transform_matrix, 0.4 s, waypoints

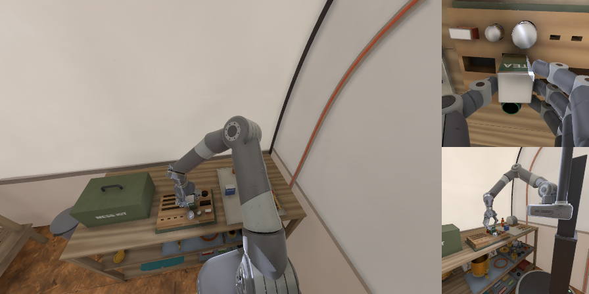R 538 185 138, 5 -10 -99, 12 99 -9, 45, tips 0 -35 175, 30 32 178, 0 33 178, -30 31 178. Base. Camera 23 135 959, 74 -21 -64, -27 -96 0
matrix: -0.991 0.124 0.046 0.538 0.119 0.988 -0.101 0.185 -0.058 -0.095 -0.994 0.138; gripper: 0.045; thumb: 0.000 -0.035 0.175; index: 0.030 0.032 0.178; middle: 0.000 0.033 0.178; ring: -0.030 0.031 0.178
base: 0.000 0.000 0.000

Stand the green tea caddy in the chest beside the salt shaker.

matrix: -0.991 0.124 0.051 0.536 0.123 0.992 -0.023 0.177 -0.054 -0.016 -0.998 0.131; gripper: 0.031; thumb: 0.000 -0.025 0.173; index: 0.030 0.025 0.176; middle: 0.000 0.027 0.177; ring: -0.030 0.026 0.177
base: 0.000 0.000 0.001
